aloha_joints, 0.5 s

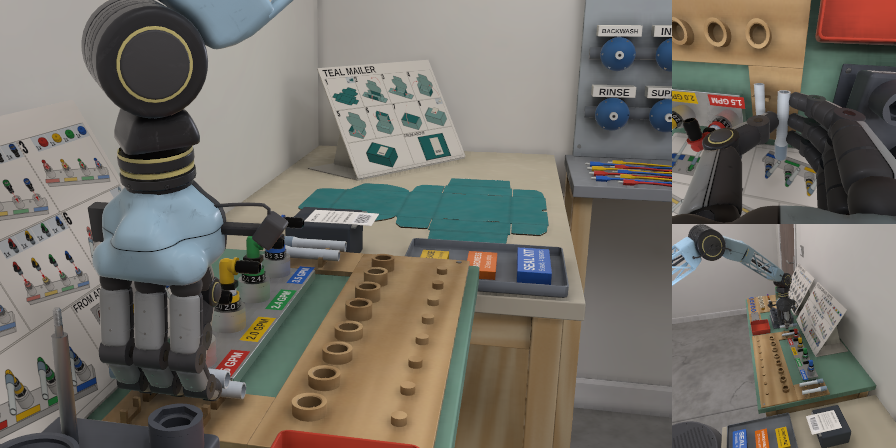R joints 0 61 9 69 -18 56 -53, 885 38 60, -5 -13 -99, 36 92 -14, 9, tips 0 -18 175, 30 14 178, 0 14 177, -30 14 178. Torso joints 602. Camera 844 692 375, -14 -95 -28, -99 15 0
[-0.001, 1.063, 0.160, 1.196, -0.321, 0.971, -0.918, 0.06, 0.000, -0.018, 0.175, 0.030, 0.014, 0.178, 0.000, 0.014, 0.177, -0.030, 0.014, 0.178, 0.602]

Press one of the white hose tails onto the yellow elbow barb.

[0.025, 0.864, 0.154, 1.542, -0.327, 0.831, -0.883, 0.00, 0.000, 0.010, 0.159, 0.030, -0.003, 0.171, 0.000, -0.002, 0.171, -0.030, -0.004, 0.171, 0.602]
